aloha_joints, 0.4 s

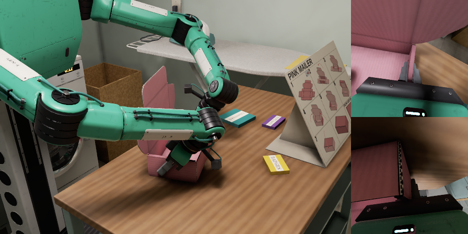R joints 69 9 -95 60 104 -102 -136, 532 -34 30, -64 -10 -76, 16 -99 -1, 10. L joints 67 35 -92 82 105 -95 -125, 499 184 34, -62 -9 -78, -15 99 0, 9. Torso joints 684. Base. Camera 987 -801 633, -42 79 -44, 89 45 -5
[1.173, 0.603, -1.601, 1.426, 1.836, -1.656, -2.174, 0.08, 1.213, 0.151, -1.661, 1.052, 1.821, -1.779, -2.372, 0.09, 0.684, 0.000, 0.000, 0.000]

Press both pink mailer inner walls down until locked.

[1.163, 0.587, -1.602, 1.396, 1.850, -1.673, -2.193, 0.08, 1.196, 0.127, -1.667, 0.987, 1.843, -1.816, -2.396, 0.08, 0.683, 0.000, 0.000, 0.000]
